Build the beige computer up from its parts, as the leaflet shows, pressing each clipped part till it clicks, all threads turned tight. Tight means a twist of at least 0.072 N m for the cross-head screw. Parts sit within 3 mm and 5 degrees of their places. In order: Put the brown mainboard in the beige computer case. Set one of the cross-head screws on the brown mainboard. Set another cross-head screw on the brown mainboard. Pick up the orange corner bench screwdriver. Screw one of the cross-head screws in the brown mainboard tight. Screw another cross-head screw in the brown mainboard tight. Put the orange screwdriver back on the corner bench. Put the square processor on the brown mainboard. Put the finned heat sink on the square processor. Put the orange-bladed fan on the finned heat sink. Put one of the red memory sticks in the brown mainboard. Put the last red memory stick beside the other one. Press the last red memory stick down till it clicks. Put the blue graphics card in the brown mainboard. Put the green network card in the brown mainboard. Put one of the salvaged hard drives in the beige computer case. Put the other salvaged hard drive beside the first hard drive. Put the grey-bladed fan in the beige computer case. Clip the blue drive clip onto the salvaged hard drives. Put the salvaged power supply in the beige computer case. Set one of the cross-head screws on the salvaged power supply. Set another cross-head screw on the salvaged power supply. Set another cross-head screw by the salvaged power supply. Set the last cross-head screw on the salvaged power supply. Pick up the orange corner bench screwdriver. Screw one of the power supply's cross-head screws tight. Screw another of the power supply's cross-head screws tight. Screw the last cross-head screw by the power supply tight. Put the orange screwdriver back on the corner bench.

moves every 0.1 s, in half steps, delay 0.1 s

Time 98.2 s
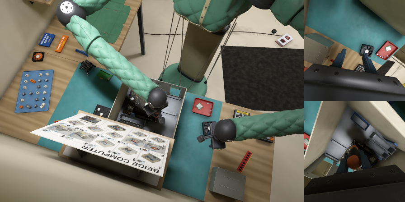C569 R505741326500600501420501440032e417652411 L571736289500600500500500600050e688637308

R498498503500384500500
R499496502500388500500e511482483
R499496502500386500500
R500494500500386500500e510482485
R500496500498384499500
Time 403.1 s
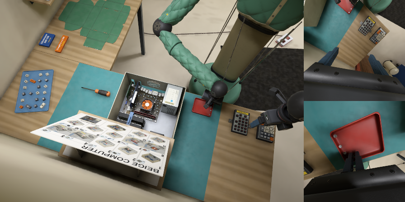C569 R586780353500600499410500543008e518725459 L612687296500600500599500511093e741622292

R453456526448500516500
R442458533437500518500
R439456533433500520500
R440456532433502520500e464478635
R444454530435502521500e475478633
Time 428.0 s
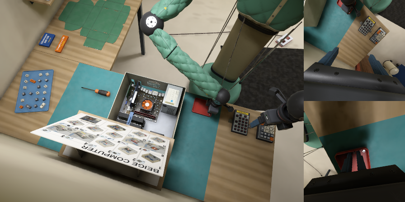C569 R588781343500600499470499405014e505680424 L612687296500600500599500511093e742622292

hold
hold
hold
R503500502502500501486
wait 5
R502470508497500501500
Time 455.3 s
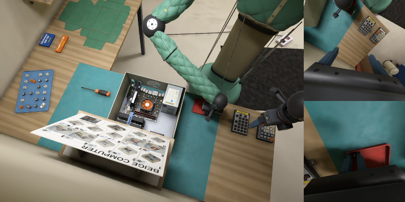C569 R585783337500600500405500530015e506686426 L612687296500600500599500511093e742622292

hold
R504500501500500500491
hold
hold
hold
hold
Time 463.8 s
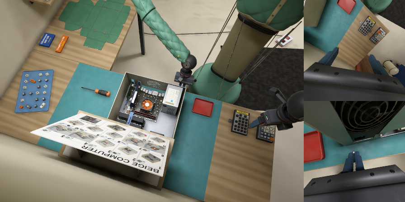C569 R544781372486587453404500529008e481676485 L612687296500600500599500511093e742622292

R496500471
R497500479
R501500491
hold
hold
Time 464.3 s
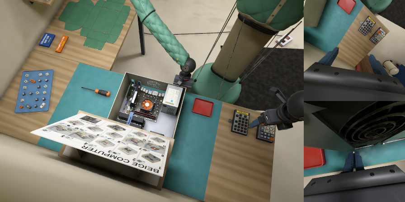C569 R543781368486588454404500529008e482676481 L612687297500600500599500511093e742622292

hold
R502500497
R503500502
hold
hold
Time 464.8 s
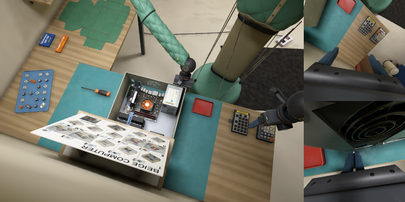C569 R543781368486587454404500529008e482676481 L612687296500600500599500511093e742622292

R504498498
R503498495
R502498494
Re499494487
hold
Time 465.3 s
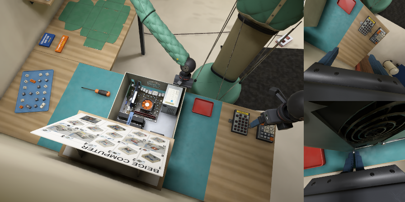C569 R543781368486588454404500529008e482676481 L612687297500600500599500511093e742622292

hold
R503498499
R503498502
hold
hold
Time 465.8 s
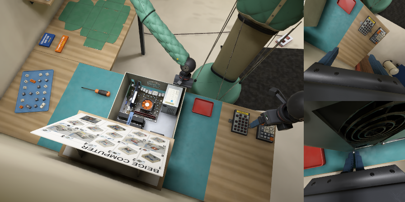C569 R543781368486587453404500529008e481675481 L612687296500600500599500511093e742622292

R504498498
R503498495
hold
hold
hold
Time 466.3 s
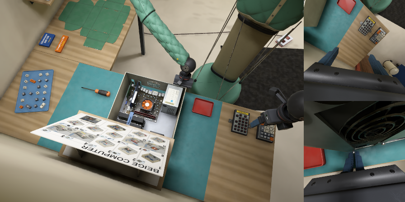C569 R543781368486588454404500530008e481675481 L612687297500600500599500511093e742622292

R503500499
R503500502
hold
R503502502
R503502499
R502502497
hold
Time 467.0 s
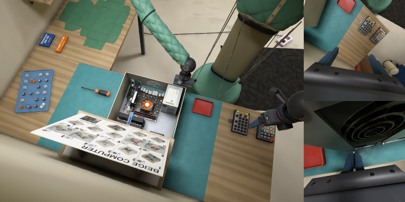C569 R543781368486587453404500529008e482676481 L612687296500600500599500511093e742622292

R501502496
hold
hold
hold
R503504502
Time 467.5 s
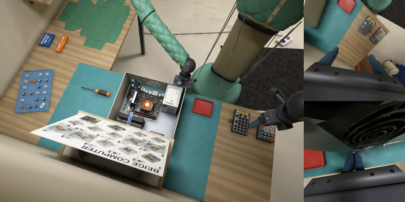C569 R542781367486587453404500529008e482676481 L612687296500600500599500511093e742622292

R503504499
hold
hold
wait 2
R503504502
hold
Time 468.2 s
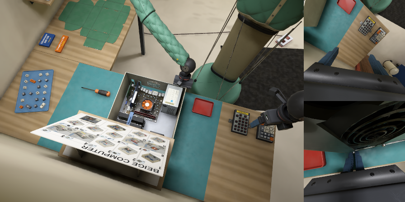C569 R542781367486587453404500529008e482676481 L612687296500600500599500511093e742622292

hold
R504504501497500486500
R504504501493500471500
R503504502490500462500e494488534
R503502502490500464500
R502502501493502478500
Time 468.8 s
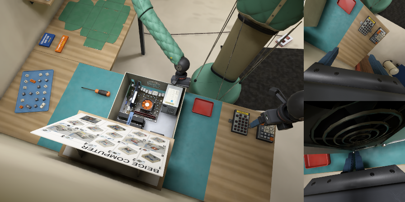C569 R543781367504585448406522528008e481674488 L612687297500600500599500511093e742622292

R503502499498502492500
hold
hold
R502502501502500501510
R502502501502500501506
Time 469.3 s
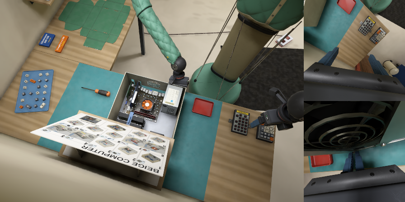C569 R543781367510584446408529528008e480674491 L612687296500600500599500511093e742622292

hold
hold
R504498505 L505498503499496502460
R499488519 L506496516501474503460
R489474534500502500500 L508492532501448506460
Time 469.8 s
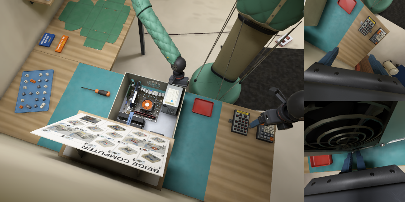C569 R542781367509584447408528528014e480674491 L612687297500600500599500514093e742622292

R458456541502508497500e483448539 L509490540503436507462
R429444541506512492500e479424541 L510490543503436507500
R410434540508514491500 L509492540503432507500
R411436539508512491532 L509492537503434507500
R409436538508512491500 L509492537504434508500e476498493
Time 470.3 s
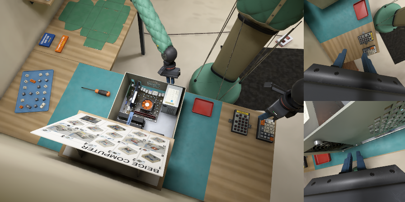C569 R526767378509585449413531537014e477660505 L613685307494600500575505566046e746622293

R411436539508514491500 L509490537504434508500
R410434540508514491500e497436547 L509490540504432508500
R413436540508514491500e501446542 L511492541507436507500
R411434539508514491500e504456544 L509492540507436507500
R409436538510516490500e506468538 L509490537509434508500
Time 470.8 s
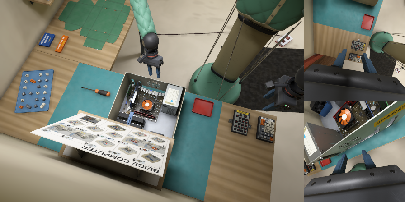C569 R501750388510588453421536550046e476642522 L615682318488599499524504597046e749622294

R403446529512522486500e503480517 L507490539509434508500
R398460515517532485500e497486491 L509492537509436508500
R393476498523544480500e488492453 L508494534509440508500
R389490483528552476500 L509494530508446506500
R390500474531558475500 L508496520507464504500
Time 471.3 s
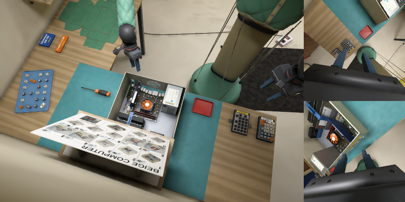C569 R473740392512592464445537575046e477635529 L616680328482598497467497594046e751622295

R391504472532560478500 L505496511503480502500
R389504471532562481500e482508377 L506498506
R394506474533560484500e487512370 Le461492486
R391504472533562486500e492516359
R395510473531556490500e497528351 L504496501499500502500
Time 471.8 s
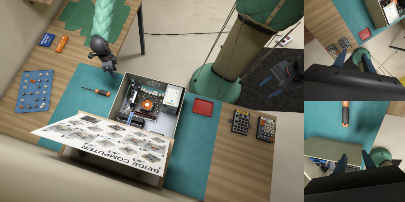C569 R443741385517597484501516599046e474634508 L616679330481598496454495589046e751622295

R400530469524544492500e507548348
R410550465517530497500e514570343
R423562467510516500500e524586350
R440566471e532594360
R464550483501500503500e530580388
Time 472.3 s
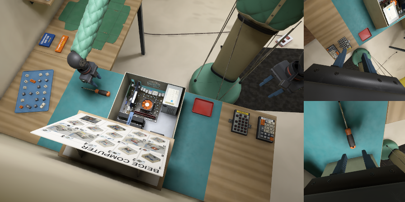C569 R419752376521598494531499595046e474641480 L616679330481598496454495589046e751621295

R481528492
hold
R502500504
hold
hold
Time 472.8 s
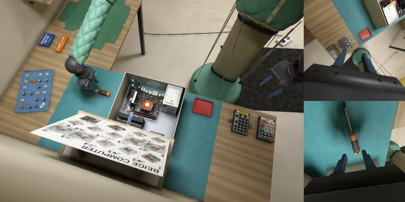C569 R415757374520598494530500595046e476647472 L616679330481598496454495589046e751621295

hold
hold
L503502499
L503502499
L503500499
